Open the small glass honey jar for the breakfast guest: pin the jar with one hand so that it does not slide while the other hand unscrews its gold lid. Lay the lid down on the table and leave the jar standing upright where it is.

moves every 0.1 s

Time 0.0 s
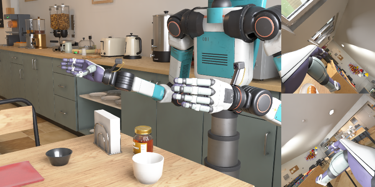C511 R433541575420496440445464576093t515490622i521603619m504605623r487605619l472601598e543577635 L522536444401493515513522597093t515510622i521397619m504395623r487394619l472399598e636576501

hold
R501501499501498500500 L499501502
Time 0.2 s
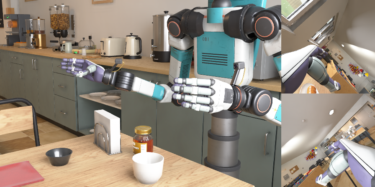C511 R433541575420496440445464575093t515490622i521603619m504605623r487605619l472601598e543577635 L522536444401493515513522597093t515510622i521397619m504395623r487394619l472399598e636576501

R501503497503496501500 L497502505500500499500
R502505493506492501500 L496505511500500498500
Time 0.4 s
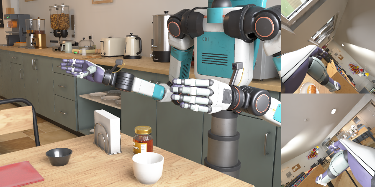C511 R433542574423497436442461572093t515490622i521603619m504605623r487605619l472601598e543577636 L521536446401494515513522597093t515510622i521397619m504395623r487394619l472398598e636577501

R503508489510486502500 L495509517501500497500
R504511485513481503500 L497513523501501496500
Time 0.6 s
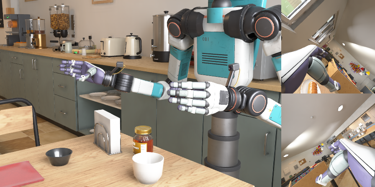C511 R434544570431502427435455560093t515490622i521603619m504605623r487605619l472602598e541574642 L520539450401496515514521597093t515510622i521397619m504395623r487394619l472398598e635578505

R505512482515478504500 L500515527501501495500
R507511479516477504500 L504517528501501494500
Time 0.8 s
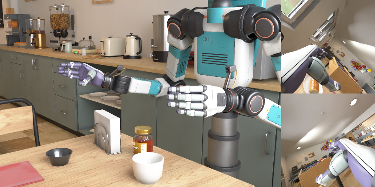C511 R436547566445509417427446542093t515490622i521603619m504605623r487605619l472602598e539570648 L521543456401500515515519597093t515510622i521397619m504395623r487394619l472398598e636579510

R509510478516476504500 L507517529501501494500
R510509478516476503500 L509517529501501494500
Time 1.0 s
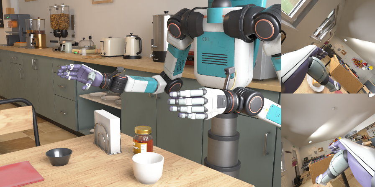C511 R438550560461519410423440521093t515490622i521603619m504605623r487605619l472602598e536567652 L522547463401505516516518597093t515510622i521397619m504395623r487394619l472398598e638578517

R511509476516477503500 L510517528501501495500
R512507475516477503500e477492504 L510516527501501495500
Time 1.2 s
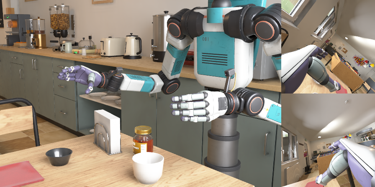C511 R441552555476529407422437500093t515490622i521603619m504605623r487605619l472602598e533566651 L525551469402509516518516597093t515510622i521397619m504395623r487394619l472398598e642577523

R515506474516477501500e463478516 L511516527501501495500
R517502473516476501500e455470518 L511517528501501495500
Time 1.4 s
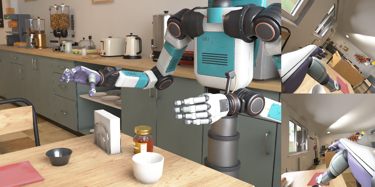C511 R446554549493541409425438478093t515490622i521603619m504605623r487605619l472602598e525562655 L527555475402512517519515597093t515510622i521397619m504395623r487394619l472398598e646575529

R519501473516476501500e451467514 L512517527502501494500
R523499472516477500500e451465508 L512517526502501494500
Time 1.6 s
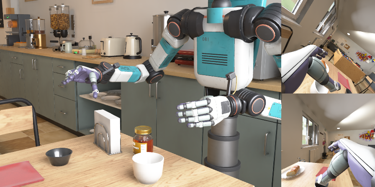C511 R451554543509552415431441457093t515490622i521603619m504605623r487605619l472602598e514555658 L530559481403517518520512597093t515510622i521397619m504395623r487394619l472398598e649572535

R526497473516477500500e452465501 L511518527501501495500
R528495474515477501500 L511517527501501495500
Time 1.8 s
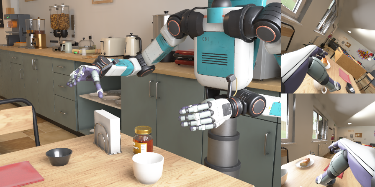C511 R457554537523562425441447439093t515490622i521603619m504605623r487605619l472602598e503547658 L532563487404520518521511597093t515510622i521397619m504395623r487394619l472398598e653569541

R531494475515477501500 L511518526501501494500
R535494476514478503500 L509519526501501495500
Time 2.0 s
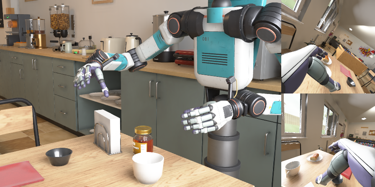C511 R465553532534570437453455424093t515490622i521603619m504605623r487605619l472602598e494541655 L535567493405524519522509597093t515510622i521397619m504395623r487394619l472398598e656565546

R538494479513478506500 L508519527501501495500
R540496482513479510500 L506520527501501494500
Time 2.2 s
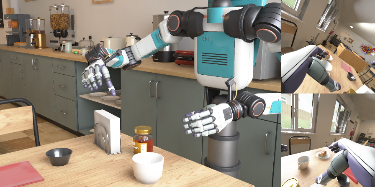C511 R473553528539578451470461413093t515490622i521603619m504605623r487605619l472602598e487538651 L536572499406528519522507597093t515510622i521397619m504395623r487394619l472398598e658561551

R541498484512480513500 L504521526501501494500
R541502487512481515500 L500522525501501495500
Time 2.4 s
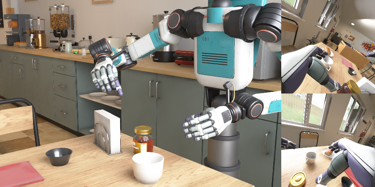C511 R482553526537586465487467406093t515490622i521603619m504605623r487605619l472602598e482538645 L537577505407532520523506597093t515510622i521397619m504395623r487394619l472398598e659558556

R540506490512483517500 L496522525501501495500
R537511493512485519500 L492522523502501495500
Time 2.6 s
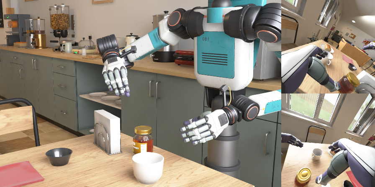C511 R491556524528594478503476403093t515490622i521603619m504605623r487605619l472602598e478539638 L536582510409536521524504597093t515510622i521397619m504395623r487394619l472398598e657556561

R533514495512486520500 L487521519502501495500
R527515497511488518500 L484518514501501495500
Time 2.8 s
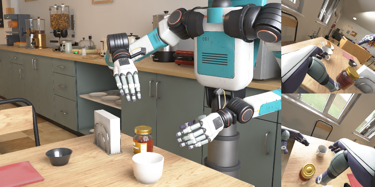C511 R497559524515598489516487402093t515490622i521603619m504605623r487605619l472602598e475541631 L532587514410539522524502597093t515510622i521397619m504395623r487394619l472398598e654557565

R521514498510491515500 L483514510501501496500
R515510500508494511500 L487509507501501497500e488508502
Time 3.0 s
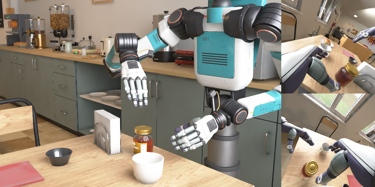C511 R501563524504600497523496403093t515490622i521603619m504605623r487605619l472602598e474543625 L529590516412541523525500597093t515510622i521397619m504395623r487394619l472398598e649559567

R509506500505497507500 L492505503e494506498
R505503500 L496502501500500499500e497504498
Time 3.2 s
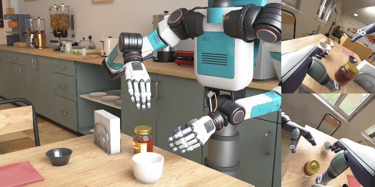C511 R502564524500600500524500403093t515490622i521603619m504605623r487605619l472602598e473544621 L527591517412542523525500597093t515510622i521397619m504395623r487394619l472398598e648560567

R502501500500499501500
hold
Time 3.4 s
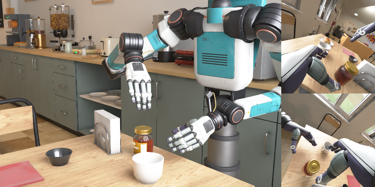C511 R502564524499600500525500403093t515490622i521603619m504605623r487605619l472602598e473545621 L527591517412542523525500597093t515510622i521397619m504395623r487394619l472398598e648561566

hold
hold
L500500500e502501495
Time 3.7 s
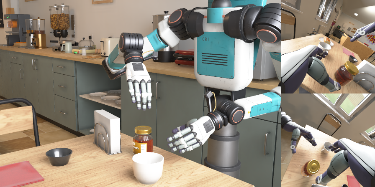C511 R502564524500600500525500403093t515490622i521603619m504605623r487605619l472602598e473545620 L527591517412542523525500597093t515510622i521397619m504395623r487394619l472398598e648561566

Le506504488
Le508505483
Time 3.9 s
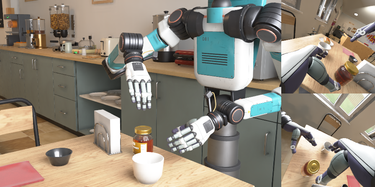C511 R502564524500600499525500403093t515490622i521603619m504605623r487605619l472602598e473545621 L527591517412542523525500597093t515510622i521397619m504395623r487394619l472398598e649561564

Le509505481
Le509505479
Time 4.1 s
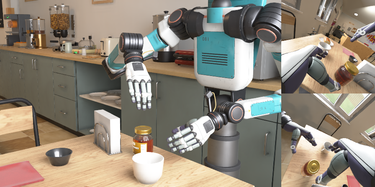C511 R502564524500600499525500403093t515490622i521603619m504605623r487605619l472602598e473544621 L527591517412542523525500597093t515510622i521397619m504395623r487394619l472398598e651562560

Le509506477
Le509507474
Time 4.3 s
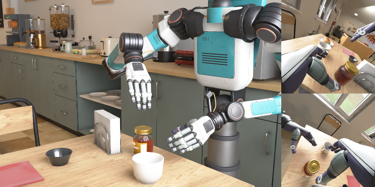C511 R502564524500600499525500403093t515490622i521603619m504605623r487605619l472602598e473544621 L527591517412542523525500597093t515510622i521397619m504395623r487394619l472398598e653564555

Le508507470
Le508507466
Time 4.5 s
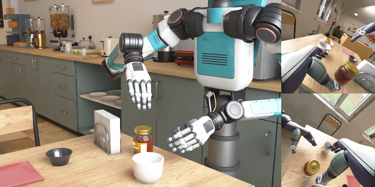C511 R502564524500600499525500403093t515490622i521603619m504605623r487605619l472602598e473545621 L527591517412542523525500597093t515510622i521397619m504395623r487394619l472398598e655565548

Le507507461
Le505507455
